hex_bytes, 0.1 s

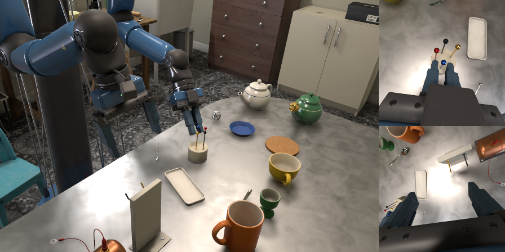R -90 382 552, 29 96 -7, -74 18 -65, 94. L 52 528 823, 31 74 -59, -88 0 -47, 16. Camera 614, 3 53 85, 100 -6 0

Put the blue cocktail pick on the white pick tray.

800800800800800800000800800800800800800FFF
